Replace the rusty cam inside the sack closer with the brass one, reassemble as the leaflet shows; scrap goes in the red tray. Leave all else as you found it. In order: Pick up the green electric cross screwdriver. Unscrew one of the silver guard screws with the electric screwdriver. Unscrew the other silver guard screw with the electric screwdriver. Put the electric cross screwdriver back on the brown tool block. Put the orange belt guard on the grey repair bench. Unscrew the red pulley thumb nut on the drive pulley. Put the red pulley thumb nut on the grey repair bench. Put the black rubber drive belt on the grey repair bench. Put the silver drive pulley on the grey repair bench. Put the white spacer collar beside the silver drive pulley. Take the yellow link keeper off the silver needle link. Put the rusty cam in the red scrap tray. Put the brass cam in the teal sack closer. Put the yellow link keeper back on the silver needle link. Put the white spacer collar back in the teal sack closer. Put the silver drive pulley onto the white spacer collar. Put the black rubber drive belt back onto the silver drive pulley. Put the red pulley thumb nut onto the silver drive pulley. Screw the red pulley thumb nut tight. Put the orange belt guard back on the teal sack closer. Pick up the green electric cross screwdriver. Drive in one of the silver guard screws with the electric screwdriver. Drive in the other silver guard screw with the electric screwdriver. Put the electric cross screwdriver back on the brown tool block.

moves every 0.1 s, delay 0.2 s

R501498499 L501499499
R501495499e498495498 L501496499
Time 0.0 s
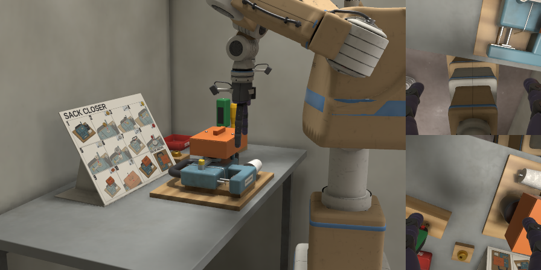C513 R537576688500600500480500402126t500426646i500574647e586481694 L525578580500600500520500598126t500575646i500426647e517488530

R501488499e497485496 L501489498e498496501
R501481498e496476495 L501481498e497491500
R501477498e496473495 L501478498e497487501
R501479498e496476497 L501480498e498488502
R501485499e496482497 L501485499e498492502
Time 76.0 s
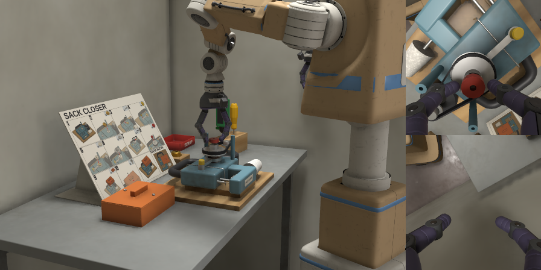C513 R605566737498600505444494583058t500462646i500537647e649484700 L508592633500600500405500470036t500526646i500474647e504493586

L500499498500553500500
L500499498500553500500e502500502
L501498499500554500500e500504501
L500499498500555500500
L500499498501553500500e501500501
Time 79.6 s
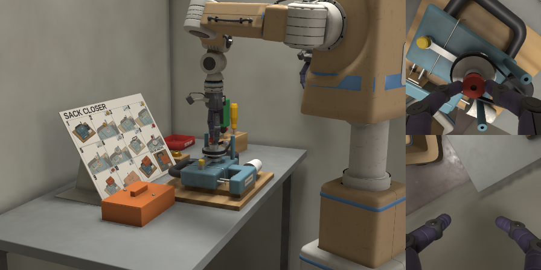C513 R605566737498600505444494583058t500462646i500537647e649484700 L508592633501600500470500595025t500521646i500480646e501500584

L499498498500447500500e502501502
L499499498500447500500e503497503
L500498498500446500500
L500498498500445500500e501500502
L499499497500447500500e501499502
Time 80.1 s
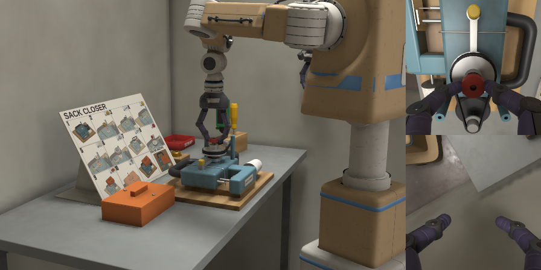C513 R605566737498600505444494583058t500462646i500537647e649484700 L508592634500600500403500526024t500521646i500480646e501500584

L500498497500446500500e503498502
L500498498500446500500e503499503
L500498498500446500500
L500498497500446500500e502500502
L500499497500446500500
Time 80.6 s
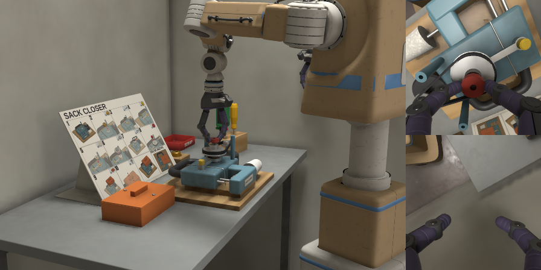C513 R605566737498600505444494583058t500462646i500537647e649484700 L508592634500600500426500432025t500521646i500480647e501500584

L500498498500446500500e501500502
L500498498500446499500e501500502
L500498498500447500500e502499503
L500499498500450500500
L501499498500458500500
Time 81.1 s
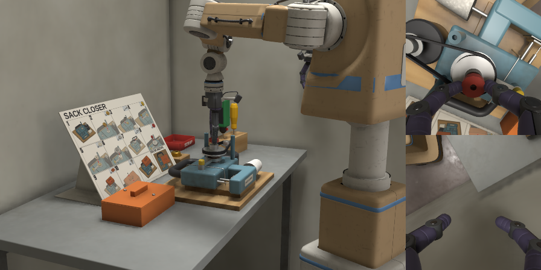C513 R605566737498600505444494583058t500462646i500537647e649484700 L508592633500600500519500402024t500521646i500480647e501501584

L500497498500474500500
L500496498500491500500
hold
hold
hold
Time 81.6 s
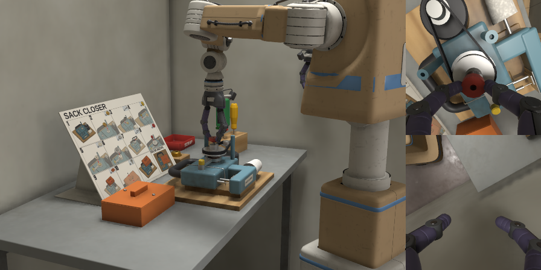C513 R605566737498600505444494583058t500462646i500537647e649484700 L508592633500600500564500423024t500521646i500480647e501502584

L500490498e501489501
L500481497500501500500e500480499
L501475489500506500500e497478493
L501475478500512500500e491480484
L500485464500514500500e485481473
L499497453500515499500e482488467
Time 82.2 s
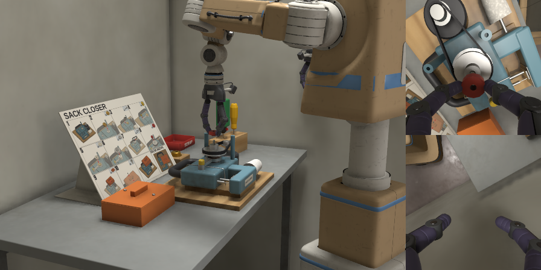C513 R605566737498600505444494583058t500462646i500537647e649484700 L508585632500600500561500421024t500521646i500480647e500495582

L500503447499515499500e481495463
L500504446499514500500e482499461
L500504447500514500500e485501460
L500504446499515499500
L500504448499515499500
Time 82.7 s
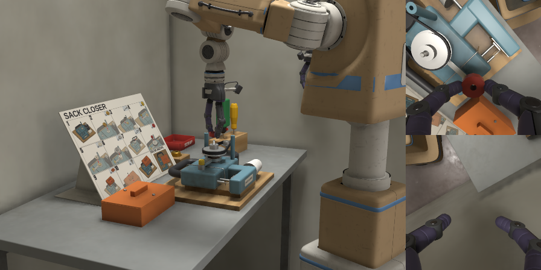C513 R605566736498600505444495583058t500462646i500537647e649484700 L508583608499600500538501407024t500521646i500480647e490489563

L500506448499515500500
L500512452499516500500
L500520456499517500500
L501530467500516500500
L501538478500516500500
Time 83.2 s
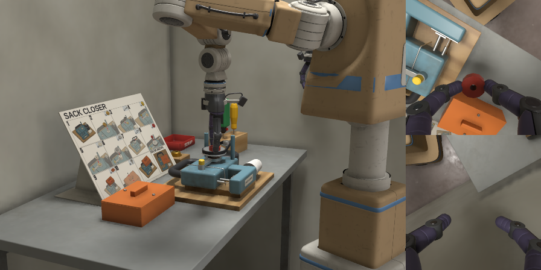C513 R605566736498600505444494583058t500462646i500537647e649484700 L507587581500600500509500400024t500521646i500480647e485493539

L500542488499515500500
L501545495500514500500e500533503
L501545499501514500500e502534505
L501543499501513501500
L501537500501511501500
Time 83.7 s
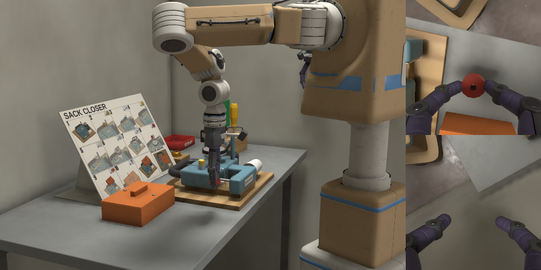C513 R605566736498600505444494583058t500462646i500537647e648484700 L507608570501600500480500402024t500521646i500480647e484508533

L501530500501508500500
L501521500501505500500
L501513500
L501506500
hold
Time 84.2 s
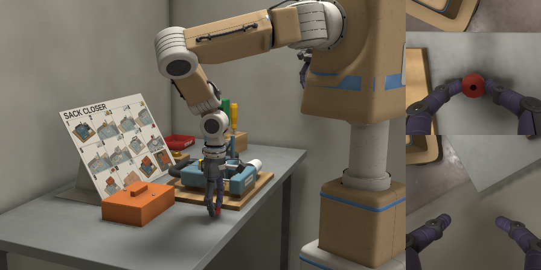C513 R605566736498600505444494583058t500462646i500537647e648484700 L507627570500600500463500407024t500521646i500480647e485520536

hold
L501499499
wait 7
Lt500490496i500516494
L500500500t500497499i500505499
Lt500501500i500499500
Lt500503500i500496500
Lt500505500i500494500
L501498500t500507500i500492500
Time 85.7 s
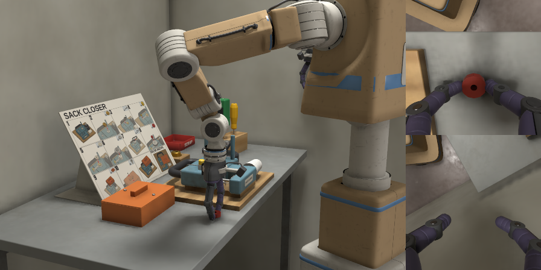C513 R605566736498600505444494583058t500462646i500537647e648484700 L507629570500600500463500407026t500522646i500480646e486521536

L501489499500503500500t500507500i500492500
L500478499500507500500t500503500i500496500
L501464499500512500500i500499500
L501453500500516500500t500499500i500501500
L501447502499518500500
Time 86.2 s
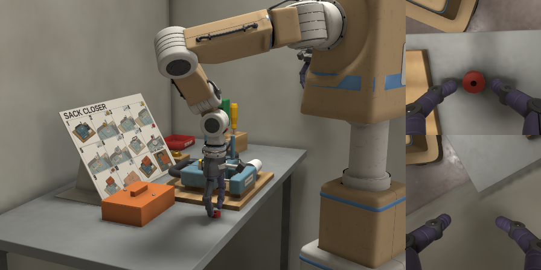C513 R605566736498600505444494583058t500462646i500537647e648484700 L507626570500600500460500408042t500530646i500471646e485518535

L501450504499519500500e498468502
L502454510499519500500
L504460516499519500500
L505467523499519500500
L506473530500519500500
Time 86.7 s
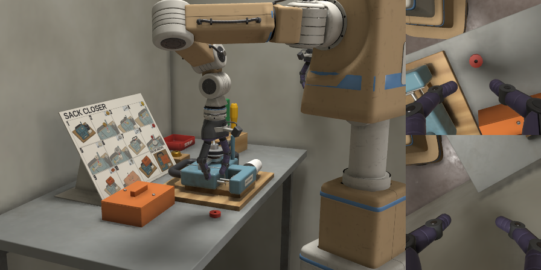C513 R605566736498600505444494583058t500462646i500537647e648484700 L507601572500600501434501425041t500529646i500472646e484503532

L507480538500518500500
L508486545500519500500
L510491549500519500500
L511494552500519500500e515492551
L511495552500518500500
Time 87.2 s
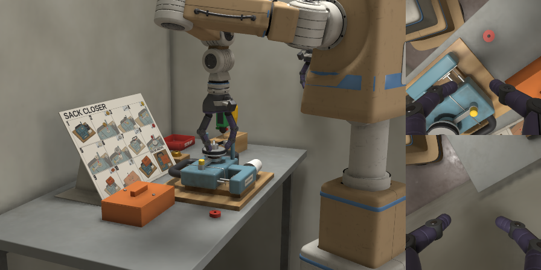C513 R605566736498600505444494583058t500462646i500537647e648484700 L510586590500600500410500456041t500529646i500472646e485494550

L510495553501519500500
R501498498 L510495553501519500500
L509495552501519501500
L509495553501519501500
L509497550501518500500
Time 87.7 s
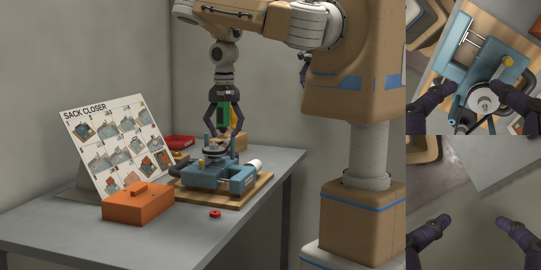C513 R605566737498600505444494583058t500462646i500537647e649484700 L515584617501600499401500486041t500529646i500472646e496492575

L508504542501515500500
L505513531502511501500
L502523516502506501500
L500531505
L498531499
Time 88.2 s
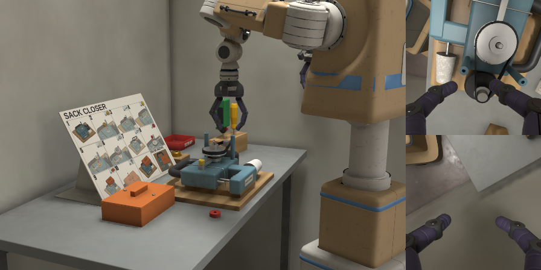C513 R605566737498600505444494583058t500462646i500537647e649484700 L520586645501600499402501520041t500529646i500472646e513494595

L499525497
L500514498
L500506498
hold
hold
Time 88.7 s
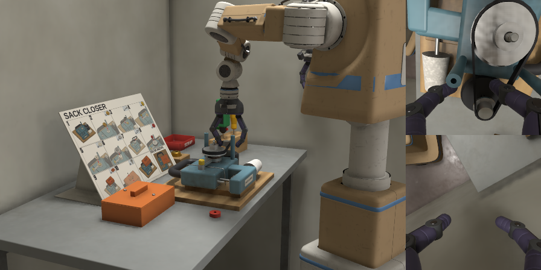C513 R605566737498600505444494583058t500462646i500537647e649484700 L520599646500600500402500521041t500529646i500472646e516504598

hold
L500499498t500496500i500504500
hold
Lt500496500i500504500
Lt500496500i500504500
Lt500496500i500504500
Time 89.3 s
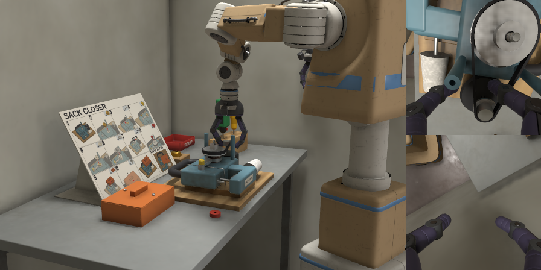C513 R605566737498600505444494583058t500462646i500537647e649484700 L520600646500600500402500521036t500526646i500474646e516504598

Lt500496500i500504500
Lt500496500i500504500
Lt500496500i500504500
Lt500496500i500504500
Lt500496501i500504501
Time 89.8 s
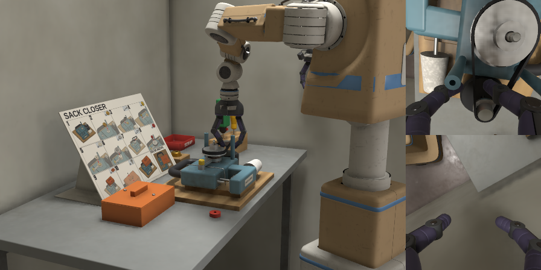C513 R605566737498600505444494583058t500462646i500537647e649484700 L520600646500600500402500521024t500520646i500480646e516504598

Lt500496501i500504501
Lt500496500i500505500
Lt500494500i500506500
Lt500494500i500506500
Lt500495500i500505500
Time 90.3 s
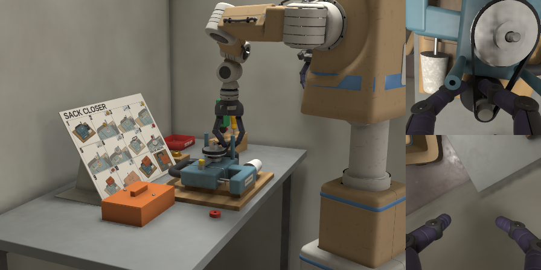C513 R605566737498600505444494583058t500462646i500537647e649484700 L520600646500600500402500521014t500515646i500485647e516504598

Lt500495500i500506500
Lt500499499i500502499
Lt500490495i500515493
Lt500480489i500528483
L500498497t500474484i500535475
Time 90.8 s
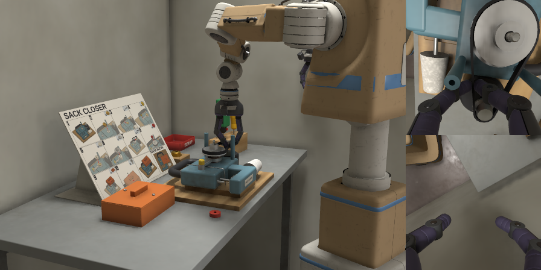C513 R605566737498600505444494583058t500462646i500537647e649484700 L520600646500600500402500521000t500508647i500491647e516504598

L500493497500501500500i500534476
L500487497
L501482497i500534477
L501477497
L500470496e502478499
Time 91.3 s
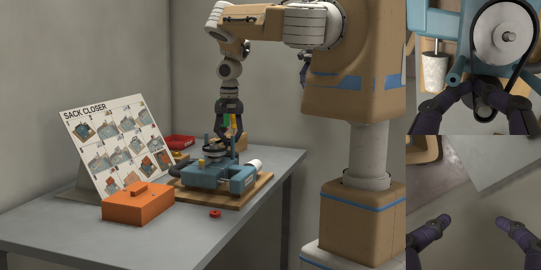C513 R605566737498600505444494583058t500462646i500537647e649484700 L520598646500600500402500522000t500506645i500494646e515503597

L500463492e499475496
L497464486e492478490
L492471477e485479483
L486485464e474488473
L482496452e467494464
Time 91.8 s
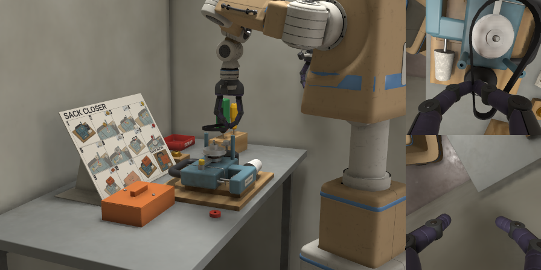C513 R606566736498600505444494583058t500462646i500537647e649484700 L520582644500600501402499522000t500506645i500494646e512491594

L481502448
L482503448
L482503448
L482503449
L482503449
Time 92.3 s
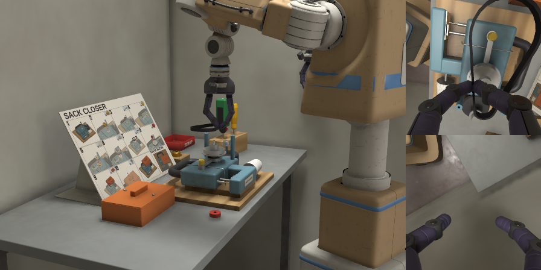C513 R605566736498600505444495583058t500462646i500537647e649484700 L512580624500600501402499522000t500506645i500494646e496487573

L482503449
L482503448e489502452
L481505448e493505452
L483512452e496511457
L485522457
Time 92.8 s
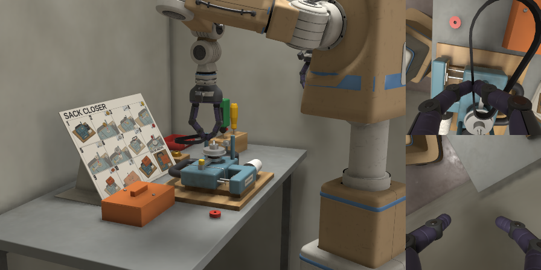C513 R605566736498600505444495583058t500462646i500537647e649484700 L501582593500600501402500522000t500506645i500494646e486488547

L489533467
L493541479e498530490
L497545490e497534501
L500547497e499534507
L501547499e500531512
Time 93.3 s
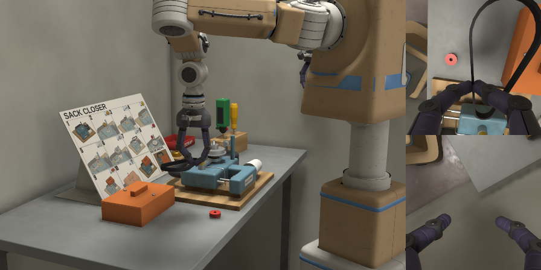C513 R605566736498600505444494583058t500462646i500537647e648484700 L493597574501600500403501522000t500506645i500494646e484499529

L502547500e501528515
L502539500e502524515
L501532500e502519511
L501522500
L501513500
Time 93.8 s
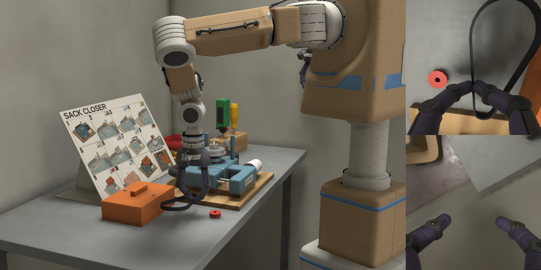C513 R605566736498600505444494583058t500462646i500537647e649484700 L493620573501600499402501522000t500506645i500494646e485514534

L501506500
hold
hold
L501499499
hold
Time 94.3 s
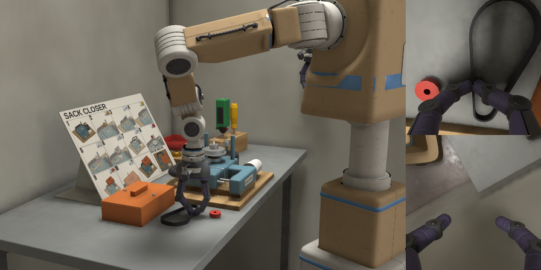C513 R605566736498600505444494583058t500462646i500537647e648484700 L493629573500600500402500522000t500506645i500493646e485519536

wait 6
Lt500478487i500533478
Lt500489494i500517491
L501500500t500501500i500499500
Lt500503500i500497500
Lt500505500i500495500
Lt500512500i500488500
L501500499500499500500t500524500i500477500
Lt500525500i500475500
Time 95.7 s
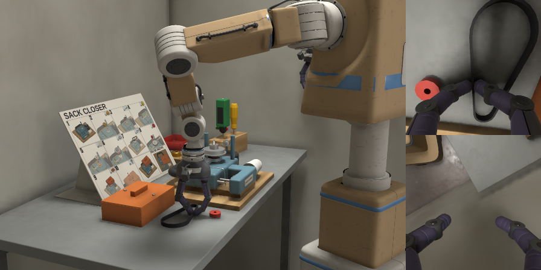C513 R605566736498600505444494583058t500462646i500537647e648484700 L493629573500600500402500522002t500509645i500491646e485519536

L501498499500500500500t500521500i500478500
L501490500t500513500i500485500
L501478500t500498500i500503500
L500464500500499500500t500488500i500517499
L501455500500498500500t500482499i500524497
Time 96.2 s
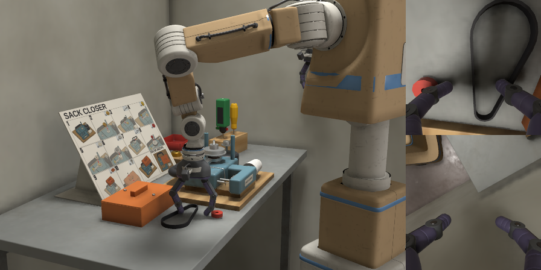C513 R605566736498600505444494583058t500462646i500537647e648484700 L493628573500600500402500522059t500539645i500463645e485518535

L501449501t500497501i500502501
L502447503499498500500t500502501
Re496502500 L504448511499498500500e499472506
L506452521499498499500
L509461532499498499500
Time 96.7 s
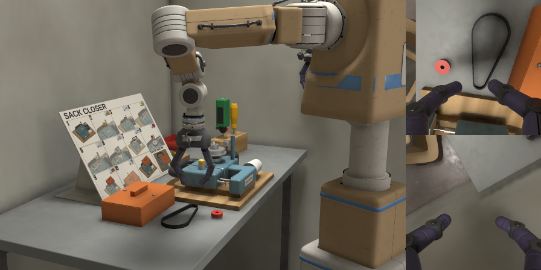C513 R605566736498600505444494583058t500462646i500537647e648484700 L493607573500600501402500520033t500527645i500478645e484506528

L511471541499498500500e501478543
L513481547499498500500e505479552
L514488550e509486555
L514492550500499500500
L514494550501498500500
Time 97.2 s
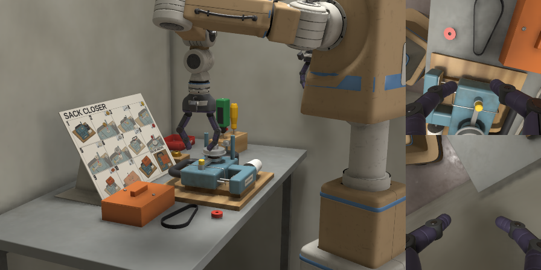C513 R605566736498600505444494583058t500462646i500537647e648484700 L497586592500600500401500515042t500530646i500471646e485494546

L514495550
L513495550501498500500
L512498547
L512503542501499500500
L509514529
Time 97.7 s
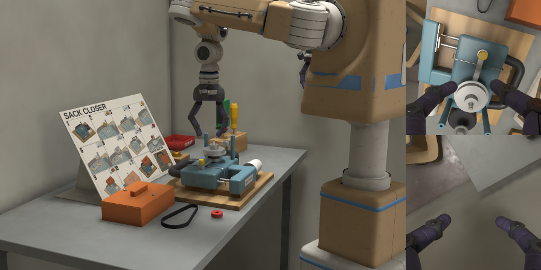C513 R605566737498600505444494583058t500462646i500537647e649484700 L504584620500600499401500512042t500530646i500471646e494492572

L504525513
L500528503
L499523499
L500514498
L500506497
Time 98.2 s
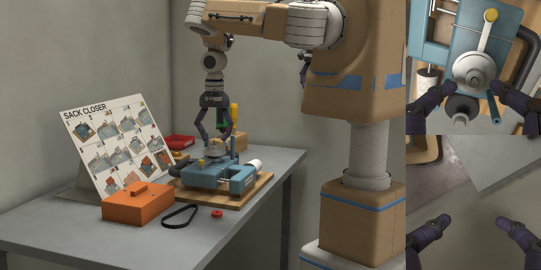C513 R605566737498600505444494583058t500462646i500537647e649484700 L508591634500600499401501511042t500530646i500471646e502499585

L500501498
hold
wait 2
Lt500496500i500504500
L500498498500499500500
Lt500496500i500504500
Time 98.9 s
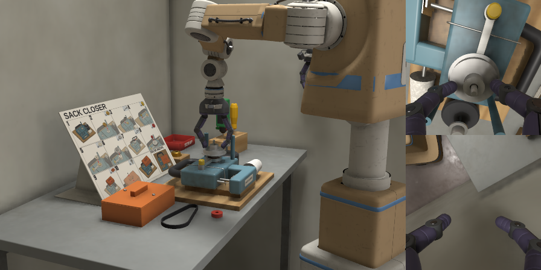C513 R605566737498600505444494583058t500462646i500537647e649484700 L508597634500600500401500511042t500530646i500471646e502502585

L500499498500500500500t500496500i500504500
Lt500496500i500504500
Lt500496500i500504500
Lt500496500i500504500
Lt500496500i500504500
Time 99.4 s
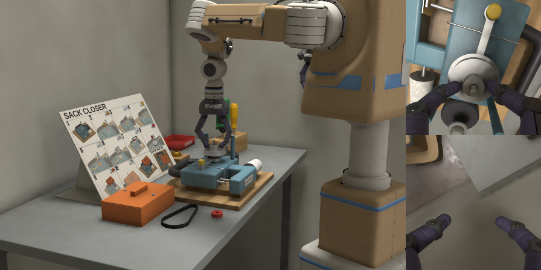C513 R605566737498600505444494583058t500462646i500537647e649484700 L508597634500600500401500511030t500523646i500477646e502502586

Lt500501500i500504500
Lt500499500i500501500
Lt500495499i500507498
L500498498t500490497i500512496
L500494498t500489496i500515494
L500489498
L500486498t500489496i500516494
